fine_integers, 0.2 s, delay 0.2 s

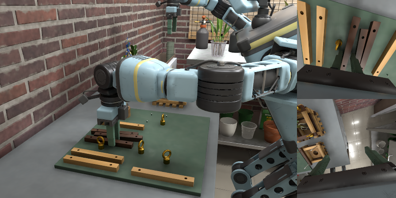R 534 -284 287, 0 0 -100, 0 -100 0, 110. L 553 449 33, 0 0 -100, 2 -100 0, 26. Base. Camera 253 1066 433, 27 -89 -36, -96 -29 0
53357,-28369,28679,-31416,4,-11,11000,55280,44937,3308,31410,331,19,2555,0,0,0

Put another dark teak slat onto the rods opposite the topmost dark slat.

53359,-28377,28672,-31415,7,-10,11000,55279,44937,3108,31410,323,26,0,0,-7,-1
